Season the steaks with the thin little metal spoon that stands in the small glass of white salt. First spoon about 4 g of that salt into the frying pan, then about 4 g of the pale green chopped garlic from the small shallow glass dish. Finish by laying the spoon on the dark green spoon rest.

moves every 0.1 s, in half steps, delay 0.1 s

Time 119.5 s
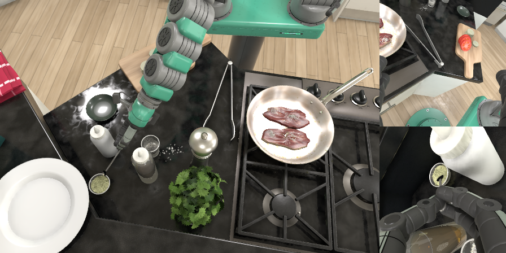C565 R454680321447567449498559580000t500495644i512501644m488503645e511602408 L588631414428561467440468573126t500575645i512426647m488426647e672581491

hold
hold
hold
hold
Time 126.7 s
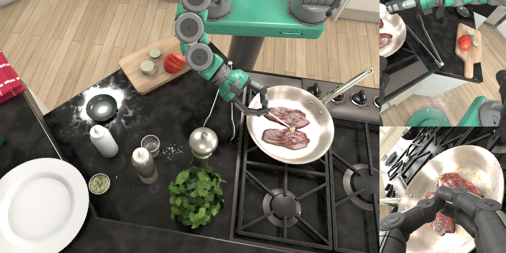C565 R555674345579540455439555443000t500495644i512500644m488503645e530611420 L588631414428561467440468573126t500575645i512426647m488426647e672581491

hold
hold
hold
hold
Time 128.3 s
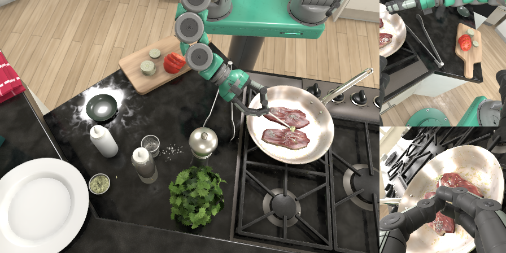C565 R555674345579540455439555443000t500495644i512500644m488503645e530611420 L588631414428561467440468573126t500575645i512426647m488426647e672581491

hold
hold
hold
hold
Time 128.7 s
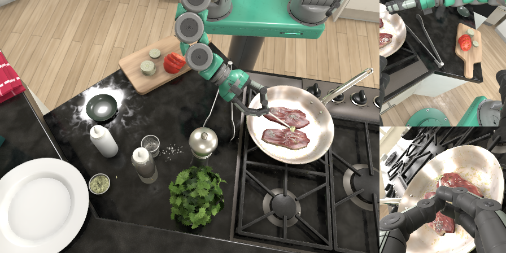C565 R555674345579540455439555443000t500495644i512500644m488503645e530611420 L588631414428561467440468573126t500575645i512426647m488426647e672581491

hold
hold
hold
hold
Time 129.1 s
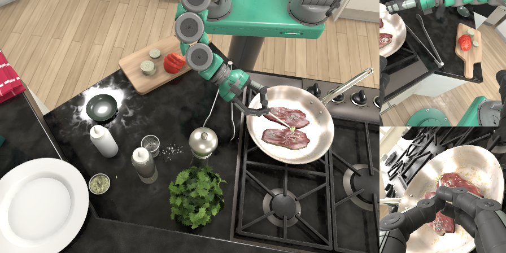C565 R555674345580540455439555443000t500495644i512500644m488503645e530611420 L588631414428561467440468573126t500575645i512426647m488426647e672581491

hold
hold
hold
hold
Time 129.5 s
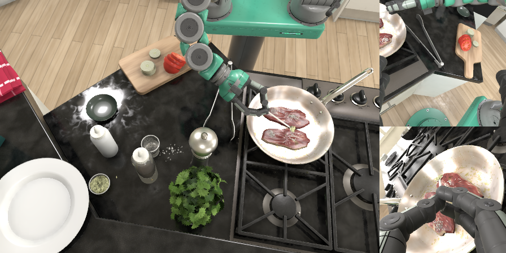C565 R555674345580540455439555443000t500495644i512500644m488503645e530611420 L588631414428561467440468573126t500575645i512426647m488426647e672581491

hold
hold
hold
hold
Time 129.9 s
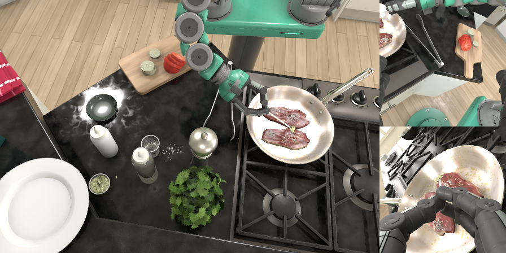C565 R555674345580540455439555443000t500495644i512500644m488503645e530611420 L588631414428561467440468573126t500575645i512426647m488426647e672581491

hold
hold
hold
R500504500483492510500
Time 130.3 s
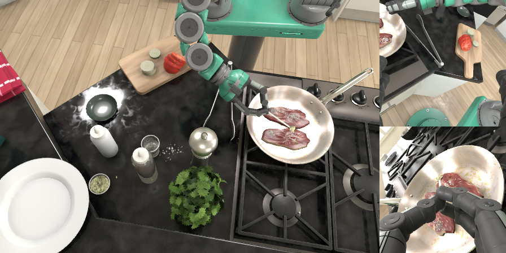C565 R555674345579540455439554441000t500495644i512500644m488503645e530611420 L588631414428561467440468573126t500575645i512426647m488426647e672581491

R500506500462482522500
R502506500447474533500e512508503
R502506500437470538500e512506503
R502502500428464541500e502500502
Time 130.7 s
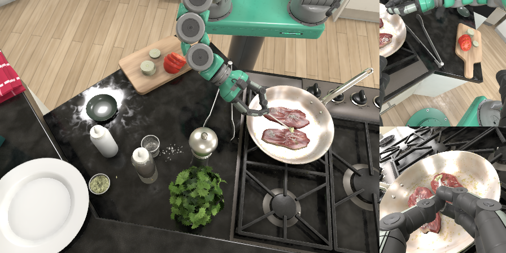C565 R555675345579541454444517419000t500495644i512500644m488503645e532613420 L588631414428561467440468573126t500575645i512426647m488426647e672581491

R500500500422460546500e504504502
R500498500420458548500e500500500
R500498498420456548500e500502498
R500500496420456546500e493500495
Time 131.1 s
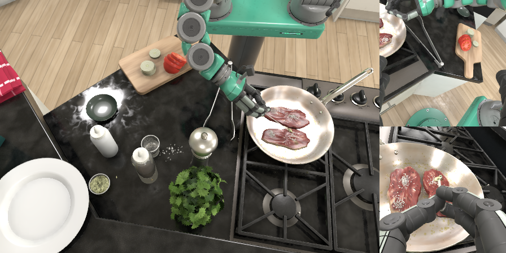C565 R555675345579541454477451416000t500495644i512500644m488503645e532613420 L588631414428561467440468573126t500575645i512426647m488426647e672581491

R500502496424456546500e487494493
R498504496428458543500e489498493
R498502496435462538500e493502495
R498502496447468531500e489498495
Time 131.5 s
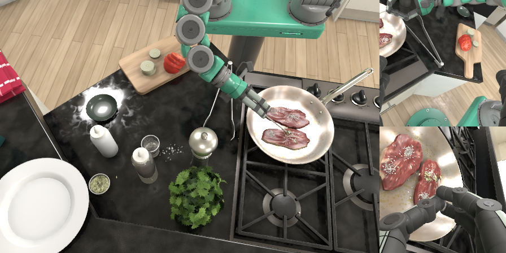C565 R555676344579543456520414452000t500495644i512500644m488503645e530613419 L588631414428561467440468573126t500575645i512426647m488426647e672581491

R498502496458474524500
R494502501471484515500
R490498501483492508500
R478492504492500501500
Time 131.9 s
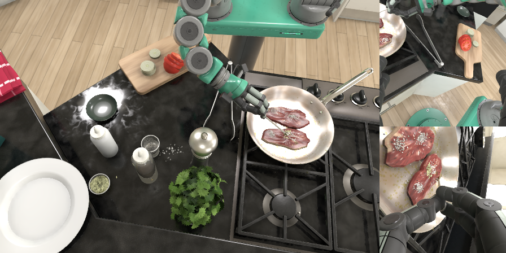C565 R554676344580543457536410477000t500495644i512500644m488503645e529613418 L588631414428561467440468573126t500575645i512426647m488426647e672581491

R464488505502508496500
R451482509509516491500
R441480512515520487500
R431478513520526482500
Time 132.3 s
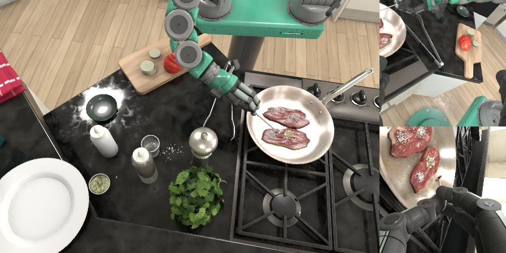C565 R544672345578540451527409469000t500495644i512500644m488503645e523610421 L588631414428560467440467573126t500575645i512426647m488426647e672581491

R423476514526530479500e458478522
R415478514532534475500e456478524
R409480515535540470500
R403484513537544466500
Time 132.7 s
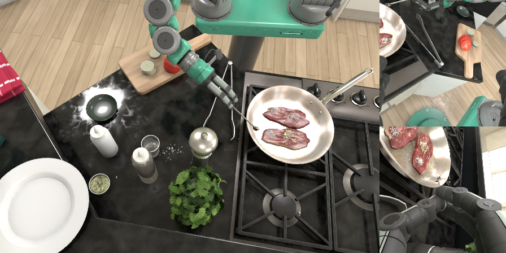C565 R526667348571538441500416445000t500495644i512500644m488503645e513605426 L588631414428560467440467573126t500575645i512426647m488426647e672581491

R399488512539546464500
R399490512540550460500e449478531
R396492510542554458500e455480533
R398494506540556454500e457480532
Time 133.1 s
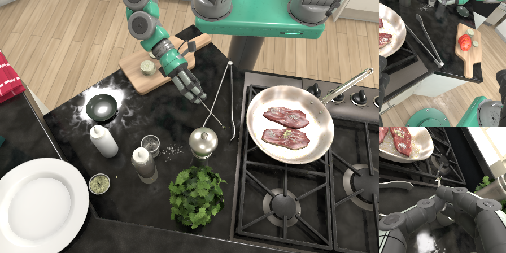C565 R503665351558539429455442432000t500495644i512500644m488503645e501600433 L588631414428560467440467573126t500575645i512426647m488426647e672581491

R400496502537560450500e459482532
R403500499535562448500e465484532
R409502495533564447500e473484529
R415506490529566445500e480486526
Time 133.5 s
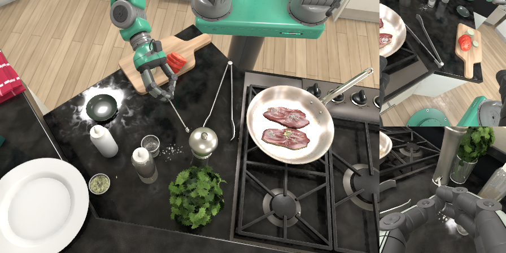C565 R482665350539540417414485452000t500495644i512500644m488503645e492596439 L588631414428560467440467573126t500575645i512426647m488426647e672581491

R420508488525570443500e488488523
R430510483521572444500e498488520
R442512480517574446500
R453512472513574450500
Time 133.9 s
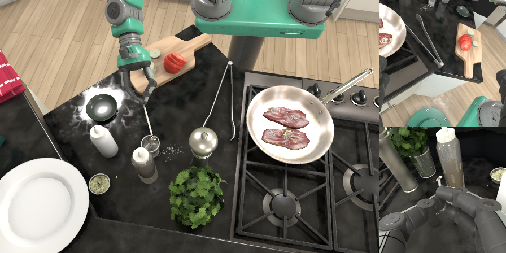C565 R464668346508544410406533508000t500495644i512500644m488503645e489594444 L588631414428560467440467573126t500575645i512426647m488426647e672581491

R465514467509574453500e522494496
R476518462506574457500e555500466
R486518457506574459500e583504442
R493518452507572465500e601508424
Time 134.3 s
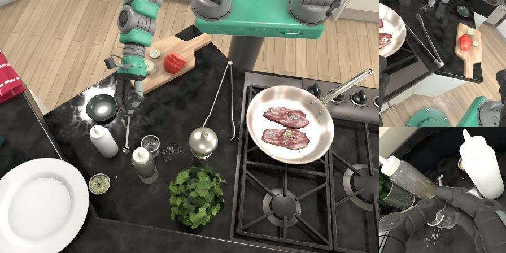C565 R458671339481549415433556548000t500495644i512500644m488503645e497594438 L588631414428561467439468573126t500575645i512426647m488426647e672581491

R501518448505568469500e608516413
R505520447507564473500t500511495m500490495
R505518443508560477500e566524415
R505518445508552481500e535522422
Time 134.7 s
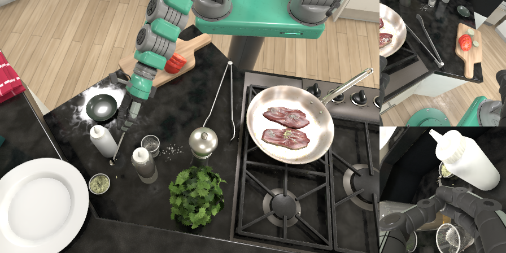C565 R457676328455562436480563575000t500495644i512500644m488503645e512598421 L588631414428561467439468573126t500575645i512426647m488426647e672581491

R499516450507544487500e511522429
R494514456507532493500e496522438
R491510465510524497500
R494508480508514499500
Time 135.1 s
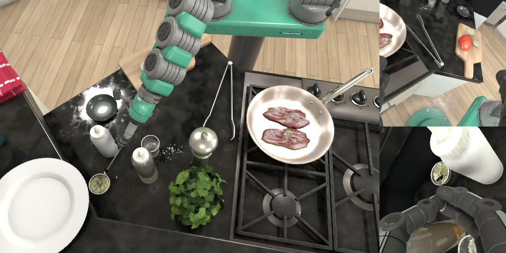C565 R454680320446569451501559581000t500495644i512501644m488503645e510602408 L588631414428560467439468573126t500575645i512426647m488426647e672581491

hold
R502502498
hold
hold
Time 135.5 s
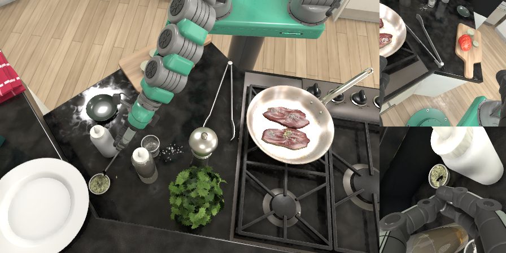C565 R454680320445568452502558581000t500495644i512501644m488503645e511603407 L588631414428561467440468573126t500575645i512426647m488426647e672581491

hold
hold
hold
hold
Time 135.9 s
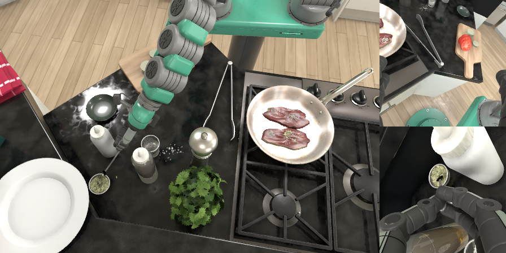C565 R454680320445568452501558581000t500495644i512501644m488503645e511603407 L588631414428561467440468573126t500575645i512426647m488426647e672581491

hold
hold
hold
hold
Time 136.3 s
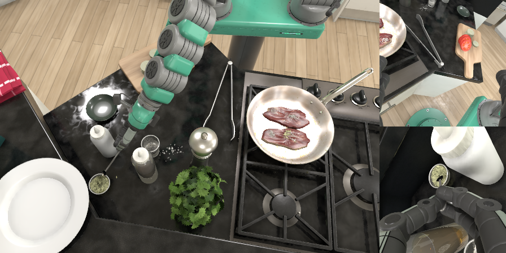C565 R454680320445568452501558581000t500495644i512501644m488503645e511603407 L588631414428561467440468573126t500575645i512426647m488426647e672581491

hold
hold
hold
hold
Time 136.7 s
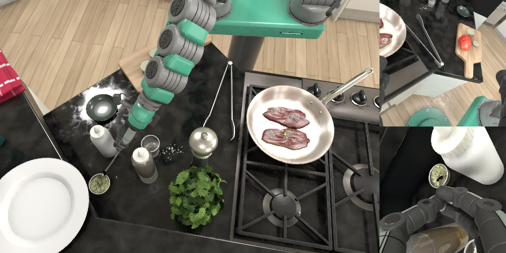C565 R454680320445568452501558581000t500495644i512501644m488503645e511603407 L588631414428561467440468573126t500575645i512426647m488426647e672581491

hold
hold
hold
hold
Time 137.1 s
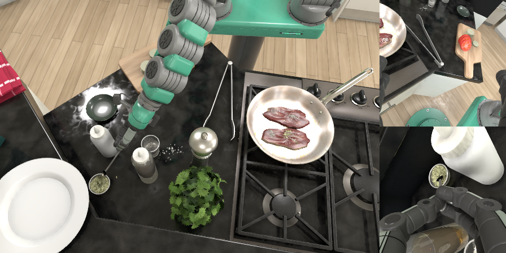C565 R454680320445568452501558581000t500495644i512501644m488503645e511603407 L588631414428561467440468573126t500575645i512426647m488426647e672581491

hold
hold
hold
hold
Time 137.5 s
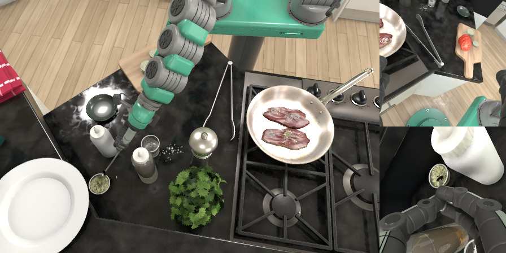C565 R454680320445568452501558581000t500495644i512501644m488503645e511603407 L588631414428561467440468573126t500575645i512426647m488426647e672581491

hold
hold
hold
hold
